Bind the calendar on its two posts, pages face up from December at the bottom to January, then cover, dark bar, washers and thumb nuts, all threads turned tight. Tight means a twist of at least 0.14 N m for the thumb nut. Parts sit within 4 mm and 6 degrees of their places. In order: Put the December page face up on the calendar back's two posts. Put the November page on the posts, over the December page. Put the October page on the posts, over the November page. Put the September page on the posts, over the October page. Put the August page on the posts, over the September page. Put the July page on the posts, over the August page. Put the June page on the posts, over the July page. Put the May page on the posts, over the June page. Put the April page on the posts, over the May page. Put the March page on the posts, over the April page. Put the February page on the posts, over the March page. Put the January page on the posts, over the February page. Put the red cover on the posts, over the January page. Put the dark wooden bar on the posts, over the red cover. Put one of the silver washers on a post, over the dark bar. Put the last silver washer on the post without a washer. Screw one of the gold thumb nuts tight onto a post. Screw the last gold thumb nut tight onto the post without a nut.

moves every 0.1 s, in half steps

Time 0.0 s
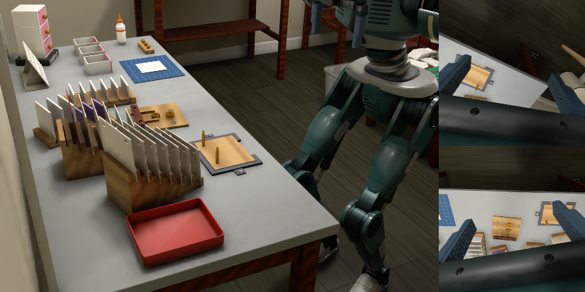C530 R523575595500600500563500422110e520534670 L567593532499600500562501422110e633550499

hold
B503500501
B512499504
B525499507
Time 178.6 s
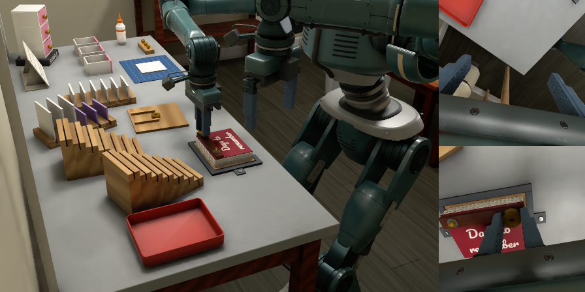C530 R491654530500600500463500593025e469592602 L524608463500600499567501574110e594555436

R498502499499618502500e501500498
R498502499499618502500
R498502499499616502500
R498502499499614502500
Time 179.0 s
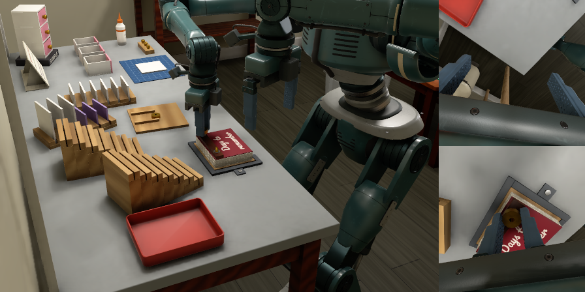C530 R491654530500600500544500590025e469593602 L524609463500600499567501574110e594555436

R498502499499604502500
R498502499499592502500
R498502499499560502510e503524503
R498502499499488502506
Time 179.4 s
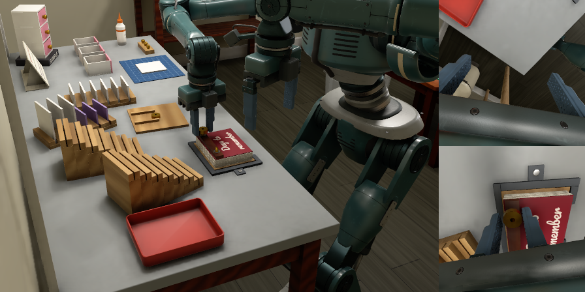C530 R490654530500600500583500555030e469596602 L524609463500600499567501574110e594555436

R500502500500422500500
R500498500500388500500
R500498500501382498500
R500500500501382498500
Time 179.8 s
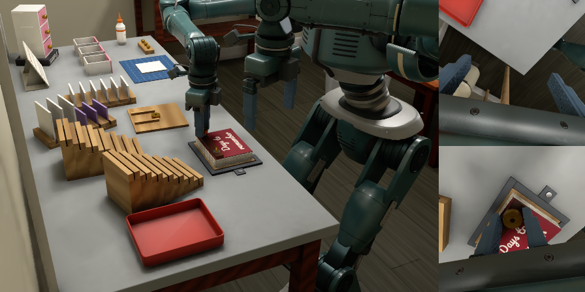C530 R490654530500600500531500595031e469596603 L524609463500600499567501574110e594555436

R500502500503384499500
R500500500502384501500
R500500500500384500500
R500500500501384498500
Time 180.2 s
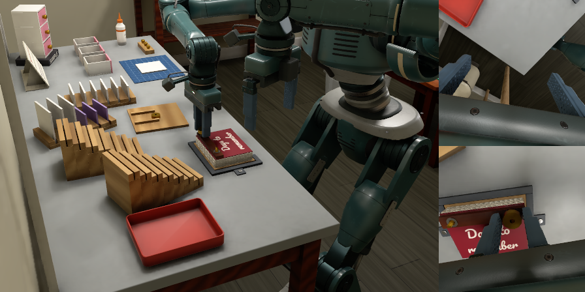C530 R490654530500600500442500581031e469595603 L524609463500600499567501574110e594555436

R500500500501384498500e499486497
R500500500501382498500
R500498500501382498500
R500500500500382500500
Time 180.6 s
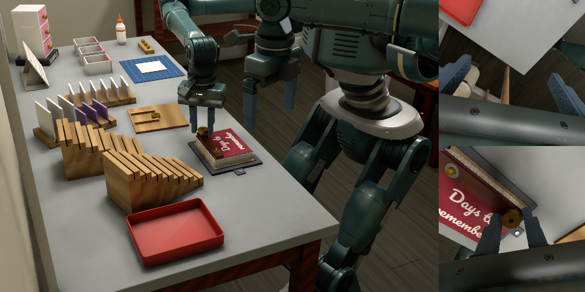C530 R490654530500600500401500511031e469593602 L524609463500600499567501574110e594555436

R500500500500384500500
R500500500501384498500
R500500500503382499500
R500500500500382500500e499486496
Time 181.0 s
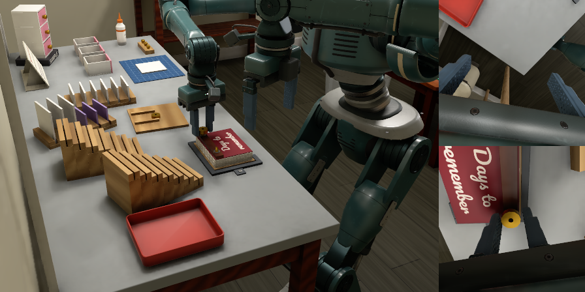C530 R490654530500600500425500434031e469592602 L524609463500600499567501574110e594555436

R500500500500384500500
R500498500501384498500
R500500500503384499500
R500500500503382499500
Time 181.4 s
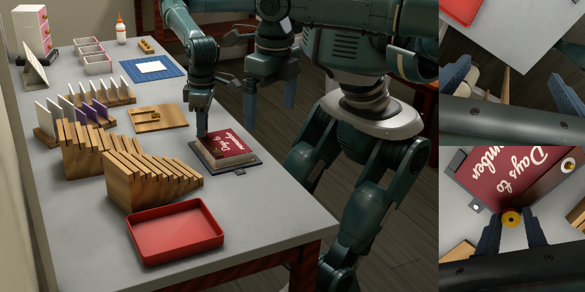C530 R490654530500600500488500401031e468590602 L524608463500600499567501574110e594555436

R500500500500382500500
R500500500501382498500
R500500500501384498500e500492500
R500500500500384500500
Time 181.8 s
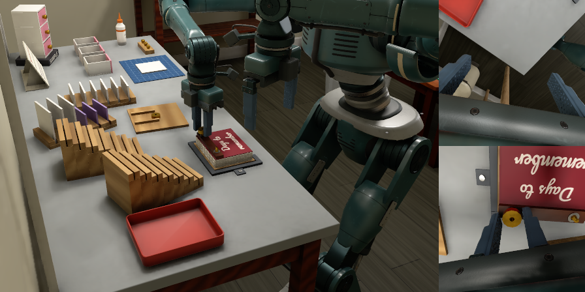C530 R490654530501600500566500425031e468589602 L524608464500600499567501574110e594555436

R500500500500384500500
R502502501502382501500
R500500500503396499500
R500500500500438500500
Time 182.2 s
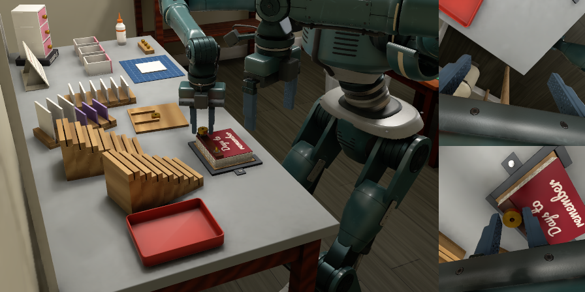C530 R490654530500600500600500501031e468588602 L524609463500600499567501574110e594554436

R500500500500478500500
hold
R500500500500500500483
R500500500500502500500
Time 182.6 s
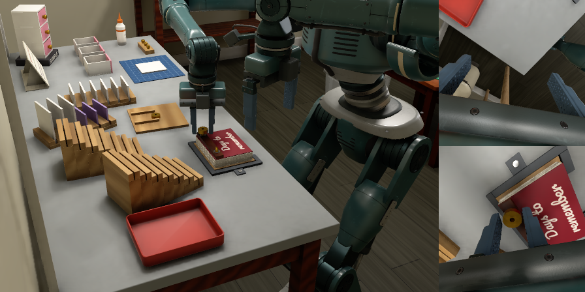C530 R491654530500600500600500505031e468588602 L524609463500600499567501574110e594554436

hold
R498500499
hold
hold
R498500499500546500500e499496502
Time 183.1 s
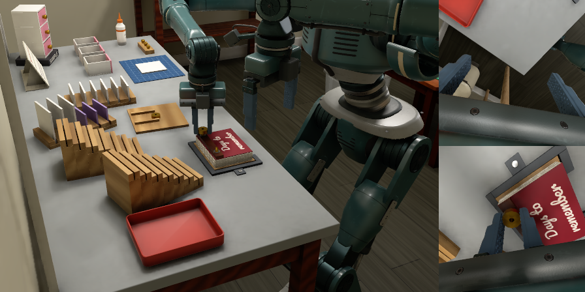C530 R491654530500600500600500505023e468588602 L524609463500600499567501574110e594554436

R498500499499592502500
R498500499499616502500
R498500499499618502500
R498500499499618502500e499504504
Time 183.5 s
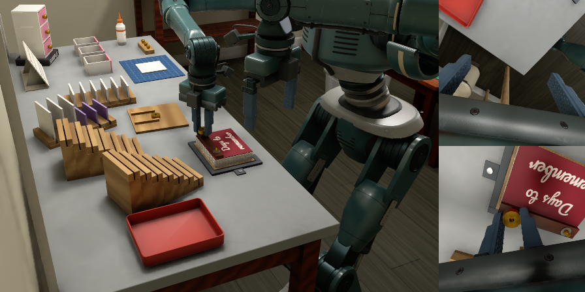C530 R491654530500600500578500437023e468589602 L524609463500600499567501574110e593554436

R498500499499618502500
R498500499499616502500
R498500499499616504500e500502500
R498500499499616504500
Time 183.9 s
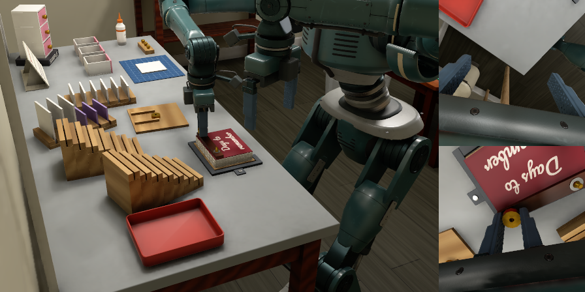C530 R491654530501600500506500400023e468590602 L524608464500600499567501574110e594555436

R498500499499618502500
R498500499499618502500
R499500497499618502500e500504500
R499500497499616502500
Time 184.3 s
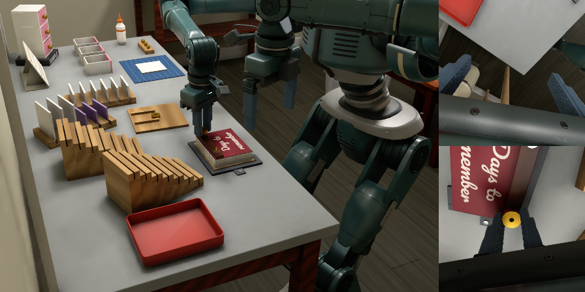C530 R491654530501600500429501429023e469592602 L524609463500600499567501574110e594555436

R499500497499616504500
R499500497499618504500
R499500497497618503500e501506503
R499500497497618503500
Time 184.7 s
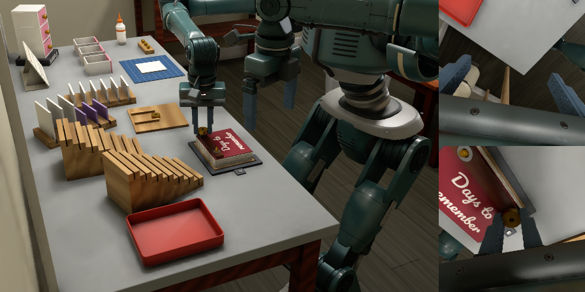C530 R491654530501600500400501504023e469593602 L524609464500600499567501574110e594554436

R499500497499618504500
R498500499499616502500e500504500
R498500499499616502500
R498500499499618504500
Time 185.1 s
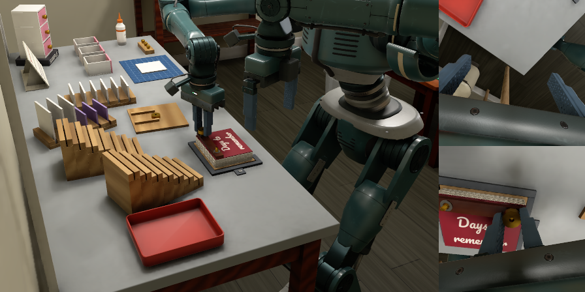C530 R491654530501600500436500577023e469594603 L524609463500600499567501574110e594555436

R498500499499618504500
R498500499499618502500
R498500499499618502500e500504500
R498500499499616502500
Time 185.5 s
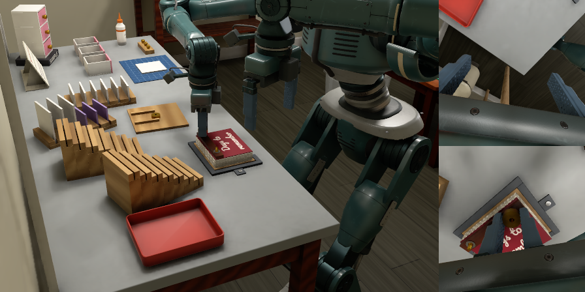C530 R491654530500600500515500599023e469596603 L524609463500600499567501574110e594555436

R498500499499616502500
R498500499499618502500
R498500499499602502510
R498500499499526502508
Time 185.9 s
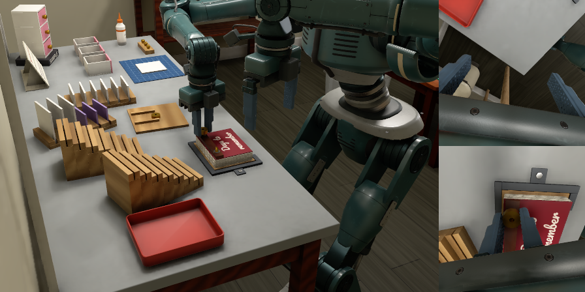C530 R491654530501600500581500559026e470598603 L524609463500600499567501574110e594555436

R498500499500444500500e498488499
R500500500500398500500
R500500500500388500500
R502500501502388501500
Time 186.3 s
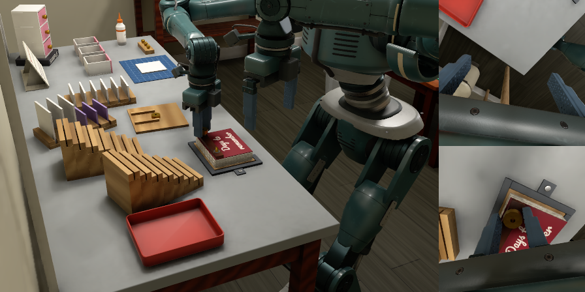C530 R490654530500600500547500588031e469597603 L524609463500600499567501574110e594555436

R500500500503390499500
R500500500501388498500
R500500500501388498500
R502500501500390500500e498486499
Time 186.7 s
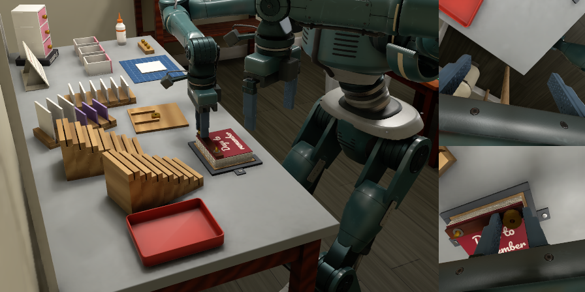C530 R490654530500600500461500592031e469595603 L524609463500600499567501574110e594555436

R500500500500390500500
R500500500501390498500
R500500500501390498500
R500500500500388500500
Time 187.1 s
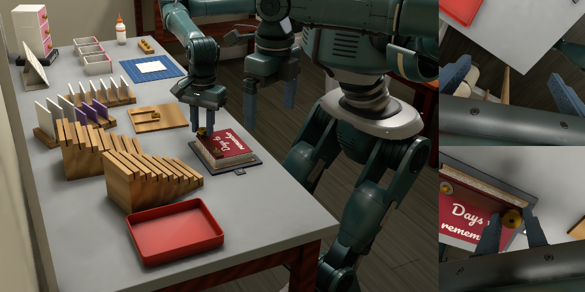C530 R490654530500600500407500537031e469593603 L524609463500600499567501574110e594555436

R500500500500388500500
R500500500502388501500
R500500500503390499500e499490497
R500500500503388499500
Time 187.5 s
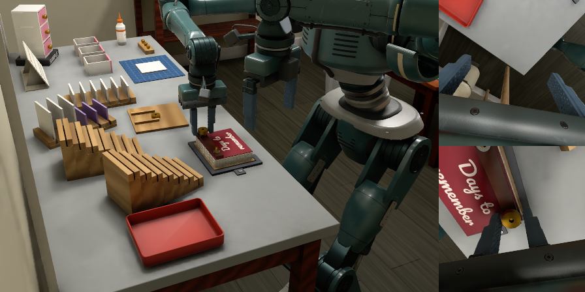C530 R491654530500600500409500459031e469592602 L524608463500600499567501574110e594555436

R500500500501388498500
R500500500501390498500
R500500500500390500500e500490500
R500500500500390500500
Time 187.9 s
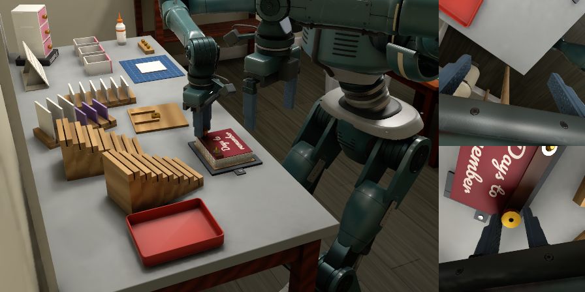C530 R490654530500600500465500406031e469591602 L524609463500600499567501574110e594554436

R500500500501388498500
R500500500503388499500
R500500500501388498500
R500500500500388500500
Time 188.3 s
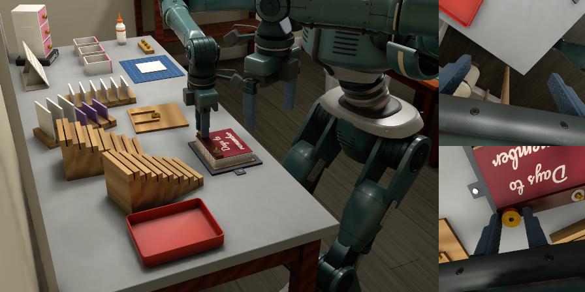C530 R491654530500600500542500409031e469590602 L524609463500600499567501574110e593554436

R500500500500388500500
R500500500502388501500
R500500500503396499500e499490497
R500500500501432498500
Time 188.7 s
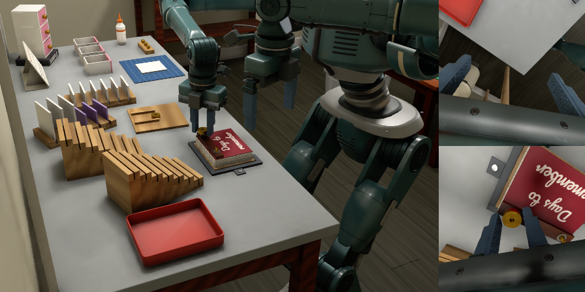C530 R491654530500600500590500457031e468588602 L524609463500600499567501574110e594554436

R500498500500472500500
hold
R500500500500500500483
hold
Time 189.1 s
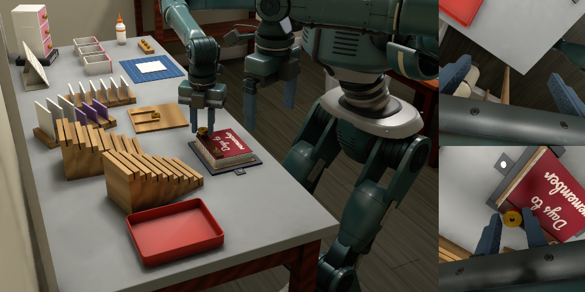C530 R490654530500600500597500477026e468588602 L524609463500600499567501574110e594554436

hold
hold
hold
hold
hold
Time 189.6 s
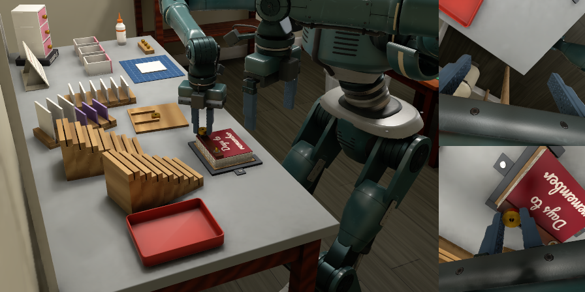C530 R491654530500600500597500477023e468588602 L524609463500600499567501574110e594554436

R498500499500544500500
R498500499499590502500
R498500499499612502500
R498500499499612502500e499502502
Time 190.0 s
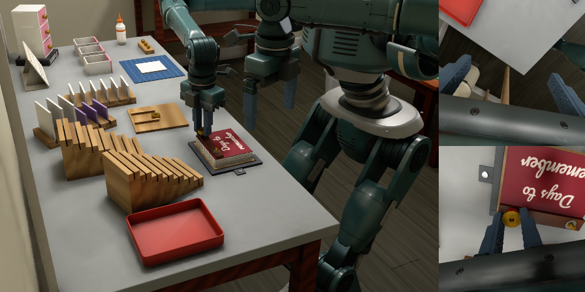C530 R491654530500600500567500426023e468589602 L524609463500600499567501574110e594554436

R500500500499612502500
R500500500499610502500
R500500500499610502500
R500500500499610502500e499502502
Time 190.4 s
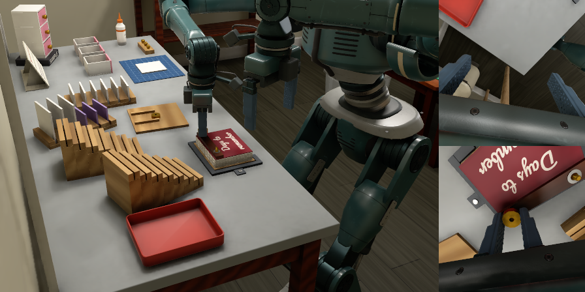C530 R491654530500600500494500400023e469590602 L524609463500600499567501574110e594554436

R500500500499610502500
R498500499499610502500
R499502497497612501500
R499502497499612502500
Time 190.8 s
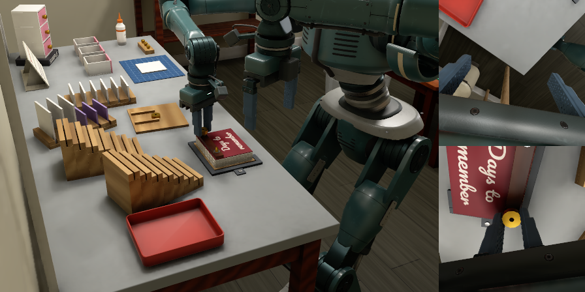C530 R491654530501600500425501434023e469592602 L524608464500600499567501574110e594555436

R499502497499612502500e500504500
R499502497499612504500
R499502497499612504500
R499502497499612504500
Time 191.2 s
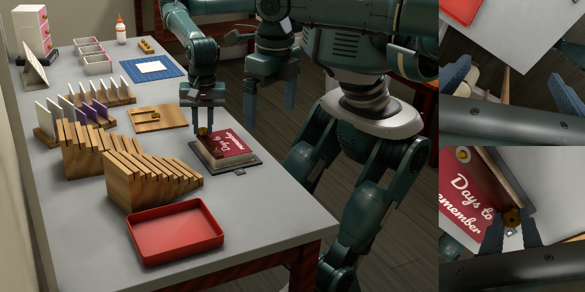C530 R491654530500600500400500497023e469593602 L524609464500600499567501574110e594555436

R498502499497612501500e501506503
R498502499497614501500
R497500501499614502500
R500500500499614502500
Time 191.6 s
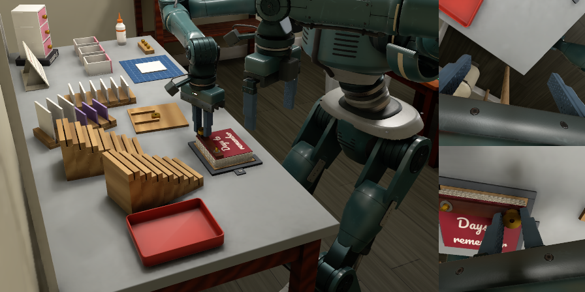C530 R490654530500600500435500576024e469594603 L524609463500600499567501574110e594555436

R500500500499612502500e501504498
R497500501499612502500
R500500500500612500500
R500502500500606500500
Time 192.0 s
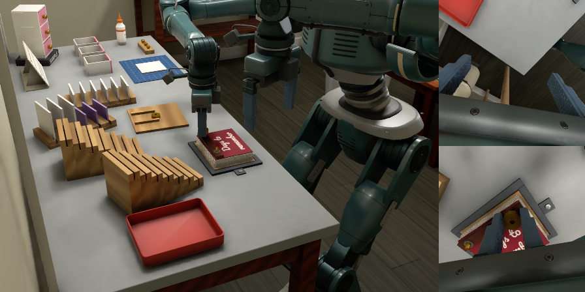C530 R490654530500600500508500600024e469596603 L524609463500600499567501574110e594555436

R501502498500568500500
hold
R501500498
hold
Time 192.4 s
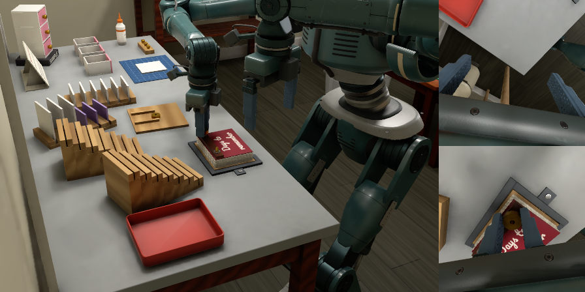C530 R490654530500600500528500596025e469597603 L524609464500600499567501574110e594555436

R501500498499508502500
R501500498499544502500e500500500
R501500498499584502500
R499500497498606499500
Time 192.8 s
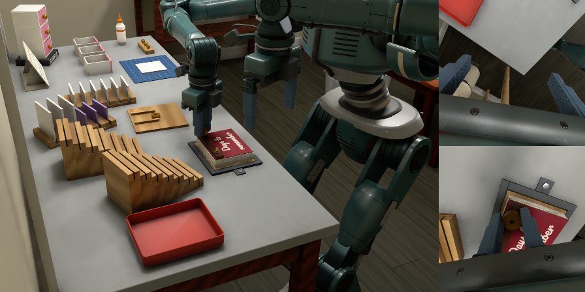C530 R490654530499600500563500578025e469597603 L524609463500600499567501574110e594554436

R501500498498602499500e501504498
R500500500500568500500
hold
R498500499500506500500
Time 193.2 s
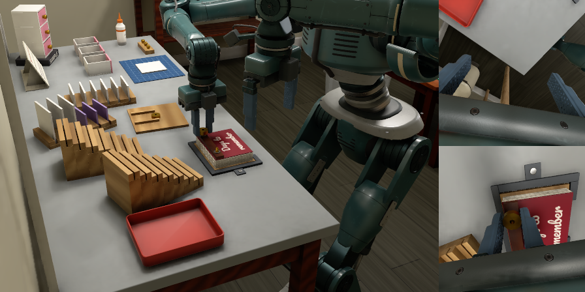C530 R491654530500600501588500548025e469598603 L524609463500600499567501574110e594555436

hold
R498500499500500500517
hold
hold
hold
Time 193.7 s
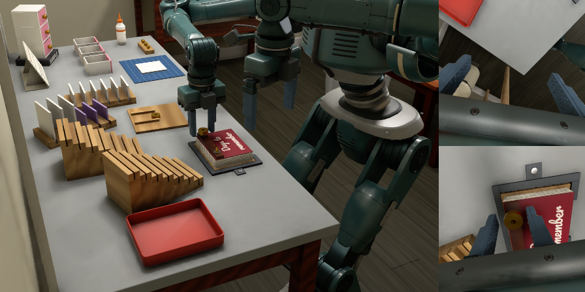C530 R490654530500600501588500548042e469598603 L524609463500600499567501574110e594555436

R502498501
R502482501
R500460500500496500496
R499442497500484500500
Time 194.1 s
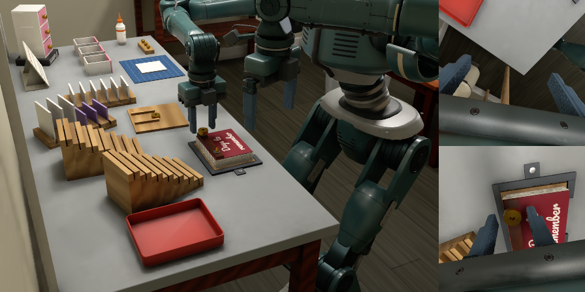C530 R490651530500600500587500549041e469596603 L524609463500600499567501574110e594555436

R501430498500470500500
R500426500500462500500
R500426500500460500500
R500426500500460500500
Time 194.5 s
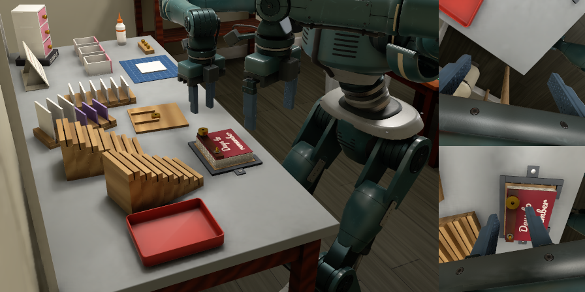C530 R490636530500600500573500568038e468590602 L524609463500600499567501574110e594555436

R500426500501458498500
R500426500501460498500e500456494 Le500500500
R501426498500460500500e501444496
R501426498500460500500e504442495
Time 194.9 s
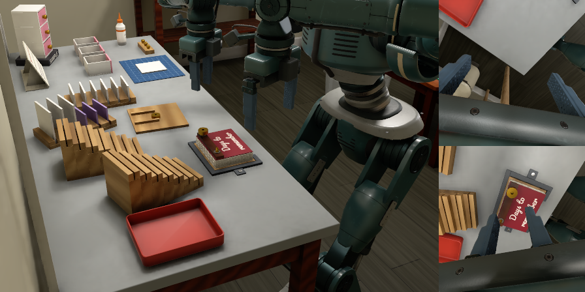C530 R490620530500600500550500587038e468580601 L524609463500600499567501574110e594555436

R500430500500460500500e506442502
R494442505500460500500e508448509
R490458512500458500500e509458513
R486480517501460498500e506478523
